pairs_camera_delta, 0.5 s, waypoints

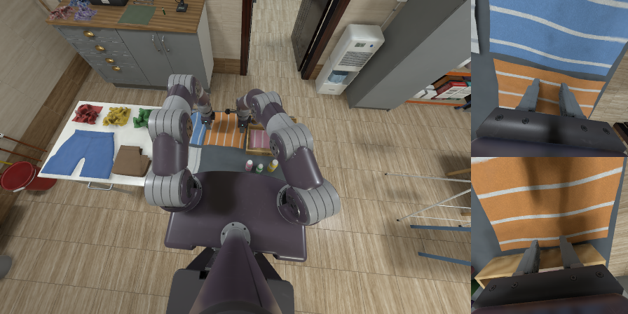R 42 -181 976, 1 36 93, 8 -93 36, 40. L -163 -202 983, -1 36 93, 9 -93 36, 40. Base. Camera 1710, 0 -36 -93

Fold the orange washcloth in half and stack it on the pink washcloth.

R: position x=+1 y=+10 z=+28 rotation rx=+0.1 ry=+0.0 rz=+0.0 | L: position x=+0 y=+9 z=+28 rotation rx=+0.1 ry=+0.0 rz=+0.0 | base forward=+0 left=+0 turn_left=+0.0
